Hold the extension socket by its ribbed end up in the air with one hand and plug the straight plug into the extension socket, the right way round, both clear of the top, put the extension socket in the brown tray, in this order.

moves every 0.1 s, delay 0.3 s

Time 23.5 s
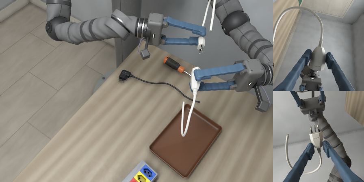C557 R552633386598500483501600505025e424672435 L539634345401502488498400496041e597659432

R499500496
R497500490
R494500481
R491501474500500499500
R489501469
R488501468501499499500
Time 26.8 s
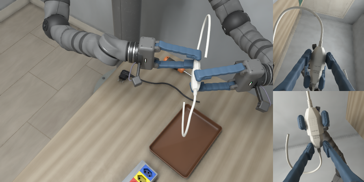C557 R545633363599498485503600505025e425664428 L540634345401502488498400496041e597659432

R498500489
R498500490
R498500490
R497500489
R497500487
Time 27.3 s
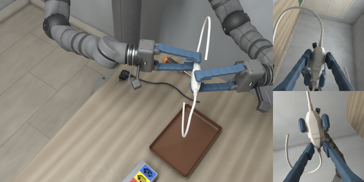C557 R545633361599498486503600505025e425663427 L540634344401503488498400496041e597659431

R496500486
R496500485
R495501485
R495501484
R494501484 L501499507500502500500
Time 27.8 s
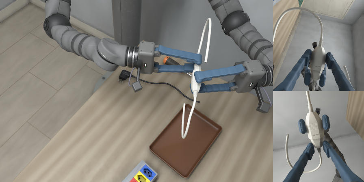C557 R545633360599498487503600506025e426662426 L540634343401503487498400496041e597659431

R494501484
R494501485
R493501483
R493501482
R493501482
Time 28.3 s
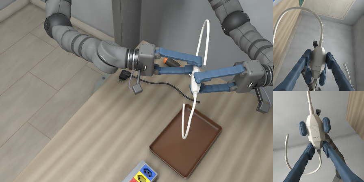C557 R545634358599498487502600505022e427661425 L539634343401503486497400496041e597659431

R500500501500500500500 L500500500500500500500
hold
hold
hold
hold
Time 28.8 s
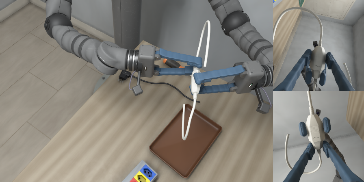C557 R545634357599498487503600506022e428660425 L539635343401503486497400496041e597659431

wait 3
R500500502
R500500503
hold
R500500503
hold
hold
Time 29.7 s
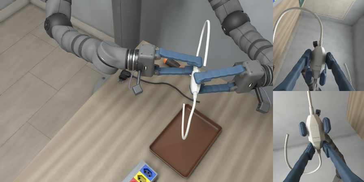C557 R545634358599498487503600506022e428660425 L539635343401503486497400496041e597659431

R500500500500500500500
hold
hold
hold
R500500500
hold
hold
hold
hold
R500500500500500500538
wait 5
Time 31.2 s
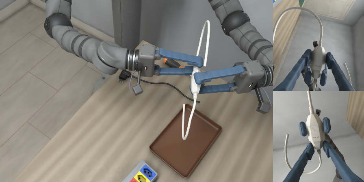C557 R545634357599498487503600506036e428660425 L539635343401503486497400496041e597659431

R498500501 L501500501
R494500504 L504499501
R487500506 L508500501500500499500
R478500506 L512501501499500498500
R469499507 L513504499496500494500
R460497510 L512507496493499490500
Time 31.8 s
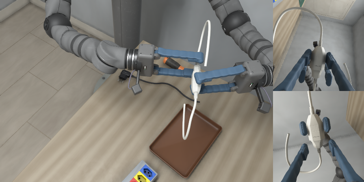C557 R544634358599498487503600506060e427661425 L540635343401503486497400496041e597659431

R461495511 L507512492489499484500
R470496509 L502517489486500478500
R480497507 L498521486485501474500
R484497506 L497523485484501472500
R485497506 L497525485484502472500
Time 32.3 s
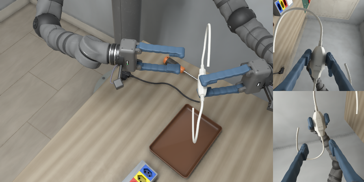C557 R531633362599498487503600506060e415663428 L544637341402515484485401505041e601655431

R486497505 L497526484484504471500
R488497505 L497528484485506471500
R489498504 L497529484486507471500
R488498505 L497530485487508472500e493485486
R487498506 L498532485487509471500
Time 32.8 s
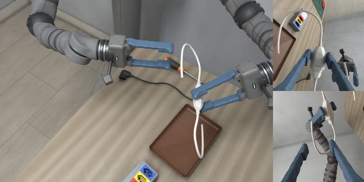C557 R524631364599498487502600506060e409664431 L543647335414547480449418528041e604646427

R486497506 L497533485488510471500
R488497505 L497534485490511471500
R489498504 L497534485491512472500
R491498504 L498534485493513472500
R491498504 L498536486493513472500
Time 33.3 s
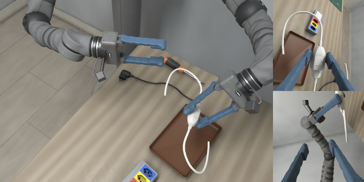C557 R519630367599498487503600506060e404664433 L541661329436574478427451549041e601639421

R492498503 L498538486495513472500
R492498503 L498541487496513475500
R492498503 L498542489497511480500
R492498503 L499543493498508486500
R493499503 L499544496
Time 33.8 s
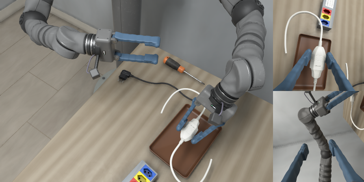C557 R515630368599498487503600506060e401665434 L540676323465591479426487566041e593633414

R495499502 L500543499499502496500e490520502
R496500502 L500538500e492520504
R496499502 L500530500
L500522500
R497499501 L500514500
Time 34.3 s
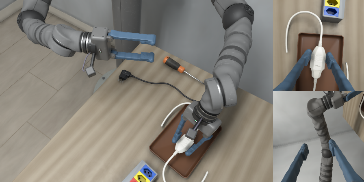C557 R512629369599498487503600506060e398665435 L539694320478595480431500573041e586635411

R498500501 L500509500
hold
hold
hold
hold
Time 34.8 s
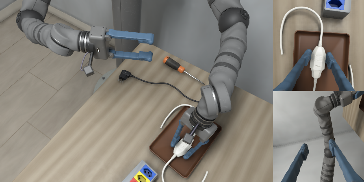C557 R511629370599498487503600506060e397665436 L539701320478595479431500573041e584640412

hold
hold
L500501500500500500510
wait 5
L500500500501500499500
L500500500
L500499500500500500511
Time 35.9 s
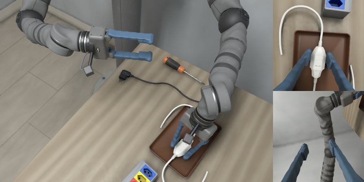C557 R511629370599498487503600506060e397665436 L539702320478595479431500573041e584641412

L500500500500499500500
hold
L500497501
L501493502
L504485504
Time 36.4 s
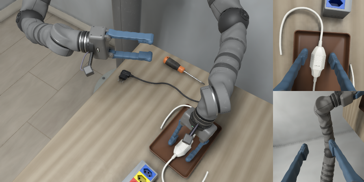C557 R511629370599498487503600506060e397665436 L540702320478595479431500573062e584640412

L505477506
L506465510
L507455514
L506448518
L505446522
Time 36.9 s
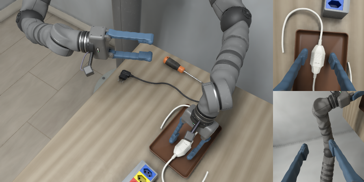C557 R511629370599498487503600506060e397665436 L540698321479595479431500572062e586639412

L503449522e520481506
L502455521
L501465516
L501476512
L501486507
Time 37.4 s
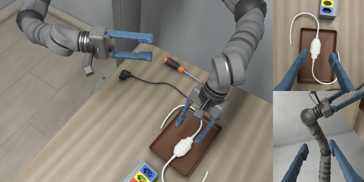C557 R511629370599498487503600506060e397665436 L543678329479595478431501572062e596631415

hold
hold
hold
hold
hold
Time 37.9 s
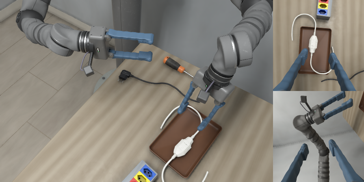C557 R511629370599498487503600506060e397665436 L543668333479595479431501572062e600627416

hold
hold
hold
hold
hold
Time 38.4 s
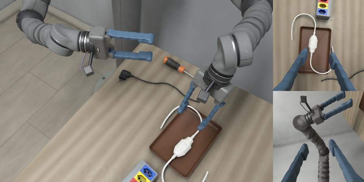C557 R511629370599498487503600506060e397665436 L543668333479595479431500572062e600627416

hold
hold
hold
hold
hold
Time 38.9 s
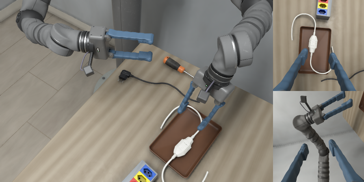C557 R511629370599498487503600506060e397665436 L543668333479595479431500572062e600627416

done
